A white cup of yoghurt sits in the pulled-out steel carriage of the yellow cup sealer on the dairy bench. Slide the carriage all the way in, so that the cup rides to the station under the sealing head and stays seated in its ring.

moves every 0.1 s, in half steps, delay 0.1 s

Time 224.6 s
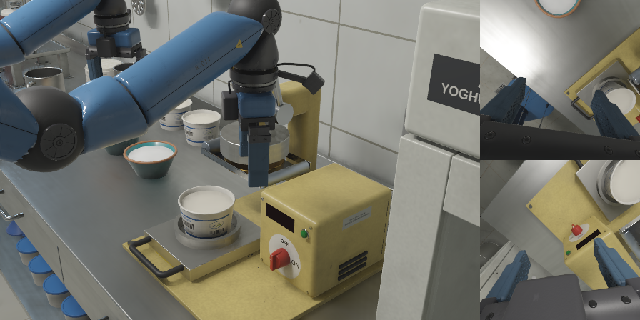C526 R505594445500600500488500599094e444557397 L438592529502600501596498471094e376559482

hold
R500506500 L500504500
R500518500e500518500 L500518500e500518500
R499532498e500536500 L499534498e500536500
R500538500e500542500 L499540498e500542500
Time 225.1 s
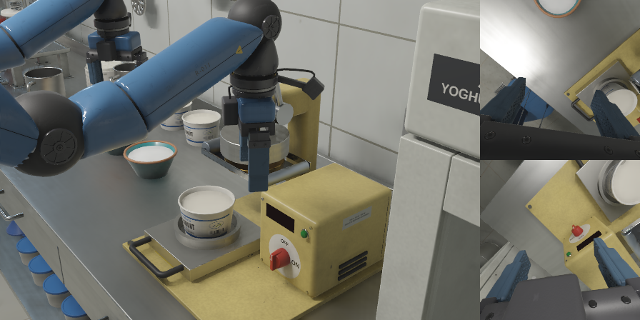C526 R505597444500600500488500599094e444558397 L438595529502600501596498471094e376560482

R501530502e500534500 L500530500e500534500
R500516500e500518500 L500514500e501518502
L500502500
R497498499
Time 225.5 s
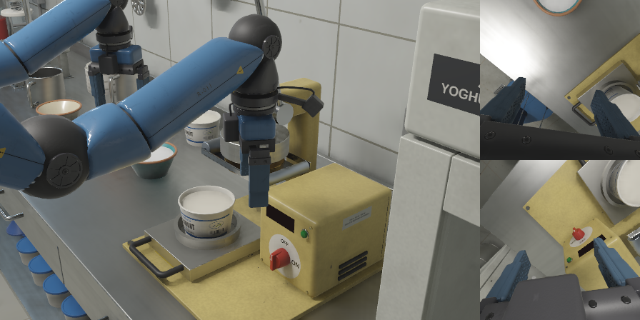C526 R505603445500600500488500599094e444565397 L438600529502600501596498471094e376567482

hold
hold
R482510505503508498460
R463520512508516493460
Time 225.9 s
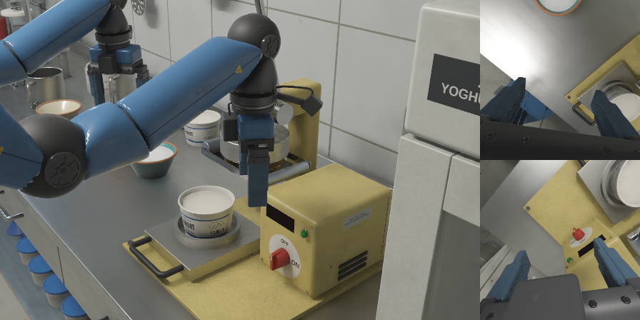C526 R504603445501600500489500599094e444565397 L438600529502600501596498471094e376567482

R448526518511524491460
R437532522513530490500
R430536523514532492500
R428538522514532492460
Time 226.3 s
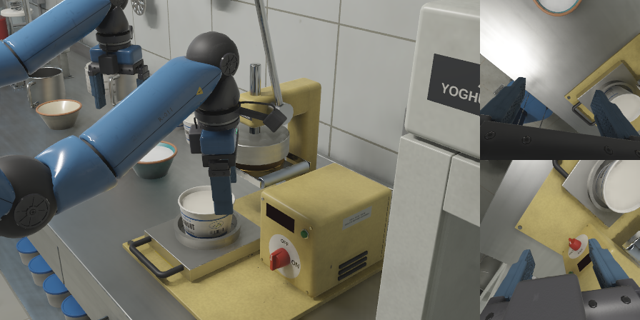C526 R492609449508599508508491599073e434577394 L438600529502600501596498471094e377567482

R430540523515532494468
R430544523514532497500
R430546526515532498500
R430548526513532499500
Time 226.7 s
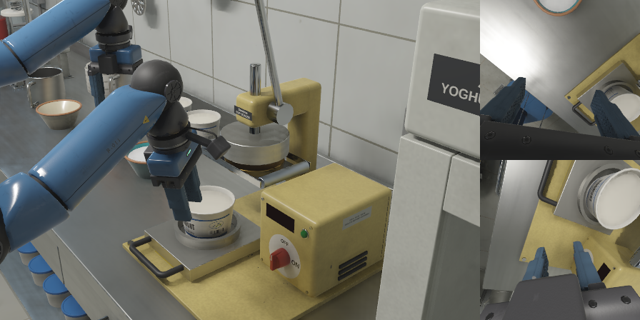C526 R476619454515597516532479592034e419588389 L438600529502600501596498471094e376567482

R431552525512534500500
R434556526513534502500
R440564527514534504500
R448568527512534505500
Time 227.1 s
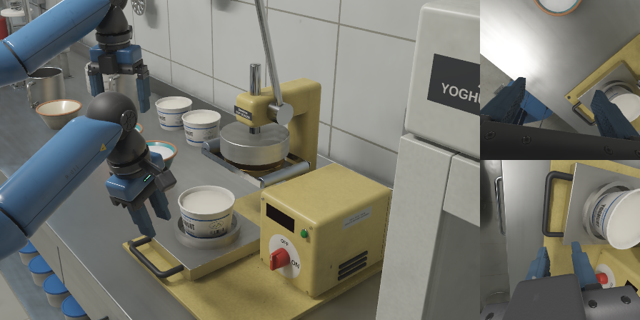C526 R461631460520596521555471579034e408594384 L438600529502600501596498471094e377567482

R464574525510532506500
R477576524510530506500
R491568521506522503500
R503556514504512503500
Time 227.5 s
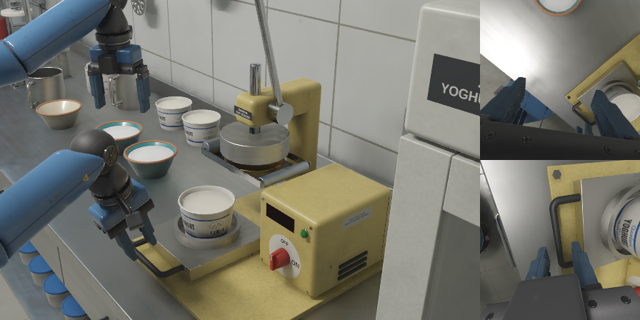C526 R454647466522595523573468561034e403596382 L438600529502600501596498471094e376567482

R506542510
R506528506
R504514503
hold
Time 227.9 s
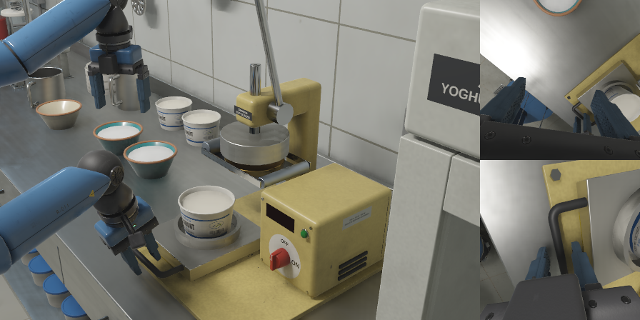C526 R455656468522595524575468558034e404595384 L438600529502600501596498471094e376567482

hold
hold
R500500500500500500466
hold
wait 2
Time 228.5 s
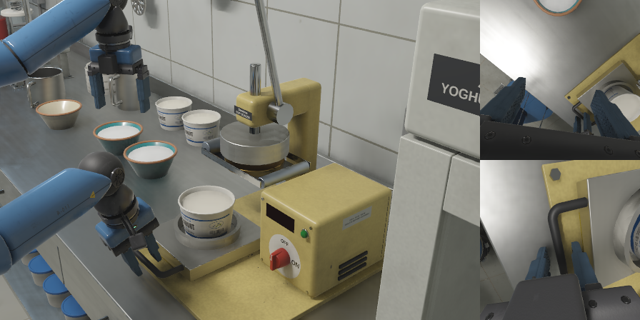C526 R456656468522595524575468558034e404595384 L438600529502600501596498471094e376567482

hold
hold
R500498500
R507498505
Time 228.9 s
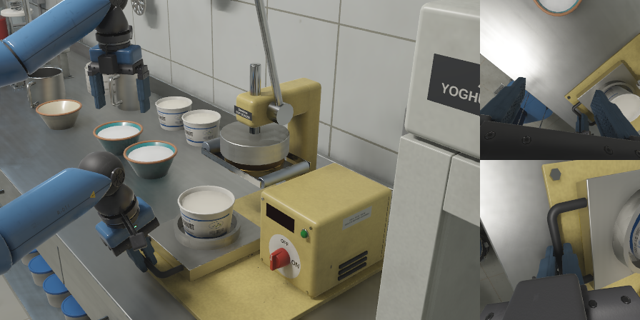C526 R456656468522595524574468559012e404595384 L438600529502600501596498471094e376567482

R517498514500502500500
R532498524
R541498532501502497500
R547500535503502496500
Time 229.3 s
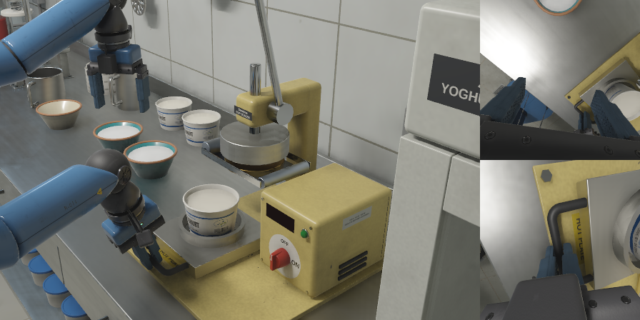C526 R459656471521595524574468559012e407593388 L437600529503600501596498471094e376567482

R549500539
R549500539503502496500
R547500535
R541500532503502496500
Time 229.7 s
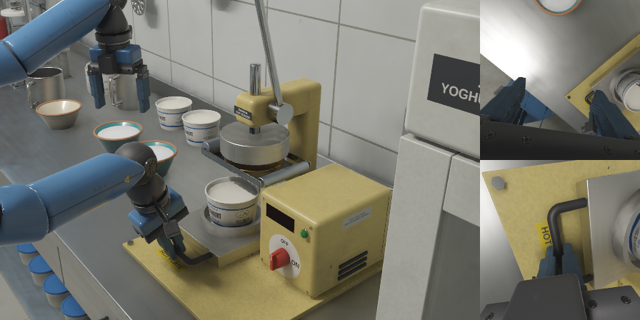C526 R470656479523594525574467559012e415585398 L438600529503600501596498471094e377567482

R535500526
R529500523
R524500519501502497500
R517500514
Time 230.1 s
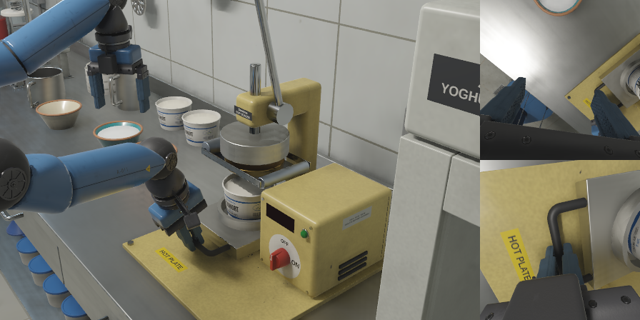C526 R478656485524594526573465559012e422574407 L437600529502600501596498471094e376567482

R512500509502502499500
hold
hold
hold
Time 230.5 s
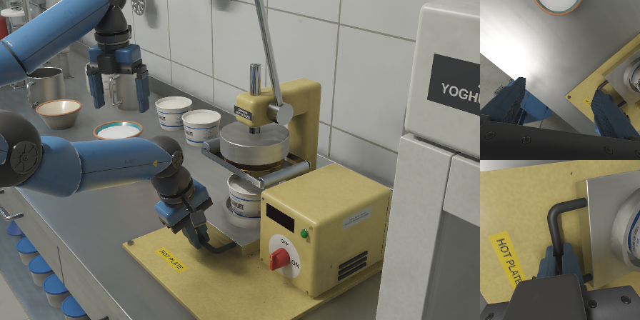C526 R480656487525593526573465558012e425569411 L437600529503600501596498471094e376567482

R505500504502502499514
hold
hold
hold
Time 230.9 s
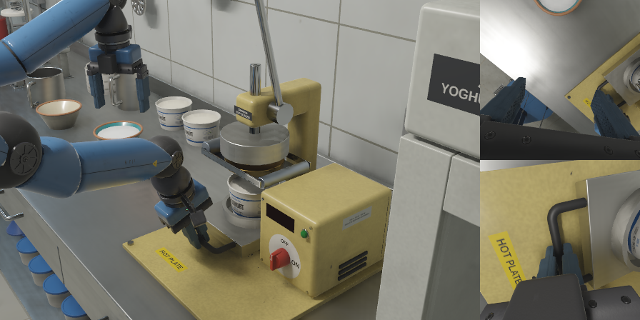C526 R480656487525593526573465558012e425569411 L437600529503600501596498471094e377567482

hold
R503500501
R500496500
R495484496
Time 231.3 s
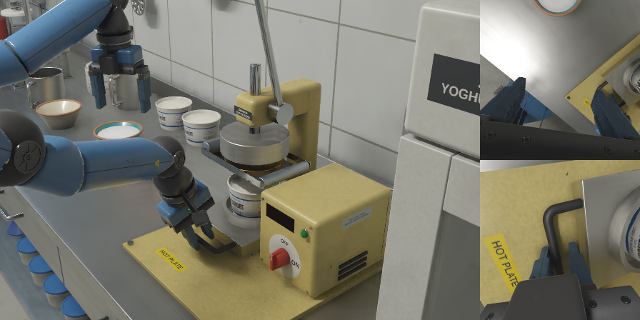C526 R481656488525593526573464558026e425569411 L438601530502600501596498471094e377567482

R490470490500500500540
R482454485500500500540
R477442479500500500540
R466440473502500499540
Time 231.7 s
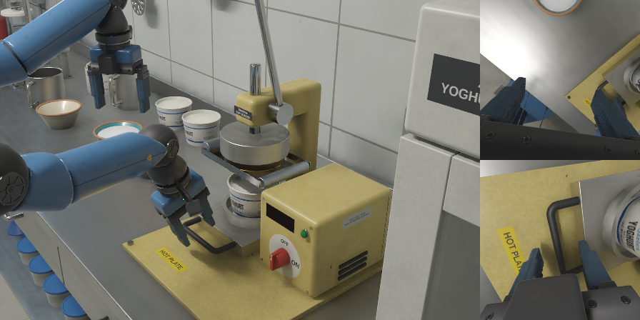C526 R478648485525593526573464558061e421577405 L438600529502600501596498471094e376567482

R456442467
R449452462
R443462461500502500500
R449476467
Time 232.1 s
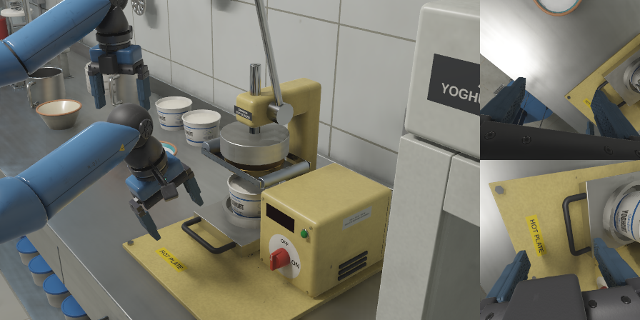C526 R468636477526593527573463557094e412588395 L438600529502600501596498471094e377567482

R463486475
R481494487
R494500497
hold
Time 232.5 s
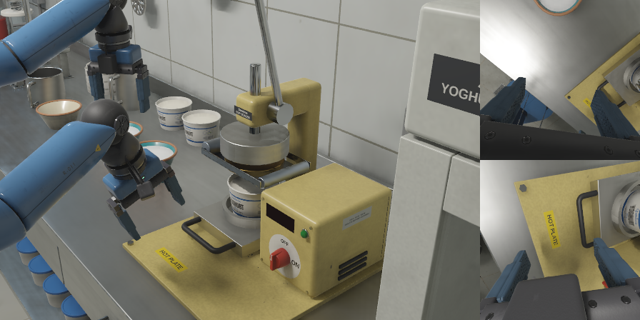C526 R462633473526593527574463556094e407592389 L438600529502600501596498471094e376567482

R500500500
hold
hold
hold
hold
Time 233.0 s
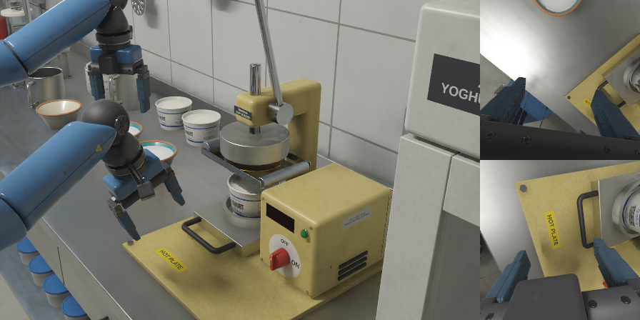C526 R461634473526593527574463556094e407592389 L438600529502600501596498471094e376567482

hold
hold
hold
hold
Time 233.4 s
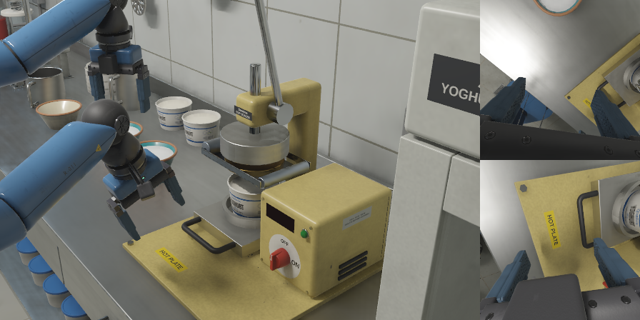C526 R462634473526593527574463556094e407592389 L438600529502600501596498471094e376567482

hold
hold
hold
hold
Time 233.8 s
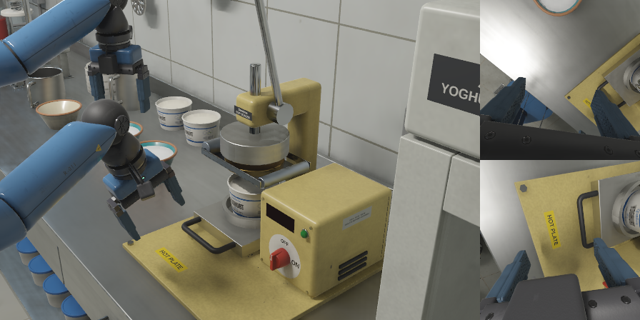C526 R461634473526593527574463556094e407592389 L438600529502600501596498471094e376567482

done
